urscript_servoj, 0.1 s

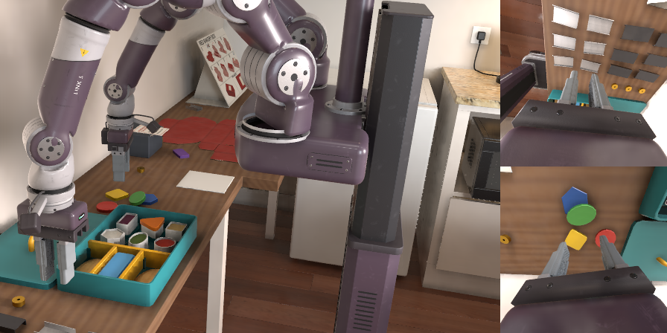R joints -5 51 39 63 0 28 -8, 497 -149 83, 0 0 -100, -23 97 0, 59. L joints 38 34 37 88 -1 21 -128, 360 424 147, -1 0 -100, 100 -1 -1, 24. Torso joints 820. Base. Camera -76 1163 669, 16 -92 -37, -98 -20 6
servoj([-0.0886, 0.8819, 0.6772, 1.1030, 0.0023, 0.4816, -0.1453]) # right
rq_move(96) # right
servoj([0.6623, 0.6015, 0.6424, 1.5332, -0.0161, 0.3671, -2.2294]) # left
rq_move(190) # left
set_torso([0.820])
set_base([0.000, 0.000, 0.0000])

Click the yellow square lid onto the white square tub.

servoj([-0.0626, 0.9364, 0.6495, 1.0548, 0.0045, 0.4950, 0.1846]) # right
servoj([0.6621, 0.6017, 0.6423, 1.5330, -0.0168, 0.3676, -2.2285]) # left
